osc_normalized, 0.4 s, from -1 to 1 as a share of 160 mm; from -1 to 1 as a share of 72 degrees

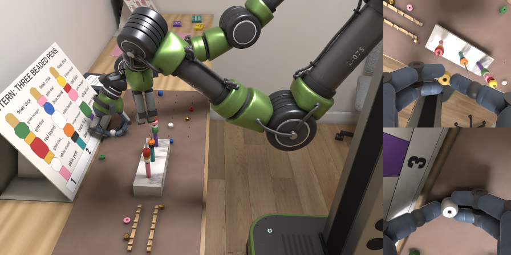R 728 -25 15, 2 1 -100, -85 -53 -2, 10, tips 0 -14 129, 12 13 131, -12 14 131. L 578 181 220, 0 0 -100, 41 -91 0, 6, tips 0 12 129, 12 -11 130, -12 -12 130. Base. Camera 423 858 666, 5 -82 -57, -100 -6 0

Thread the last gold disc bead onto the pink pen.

[0.000, 0.000, 0.000, 0.000, 0.000, 0.000, 1.00, 0.000, 0.000, 0.000, 0.000, 0.000, 0.000, 0.000, 0.000, 0.000, -0.021, 0.017, -0.085, -0.003, -0.001, 0.017, 0.95, 0.000, 0.000, 0.000, 0.000, 0.000, 0.000, 0.000, 0.000, 0.000, 0.000, 0.000, 0.000]
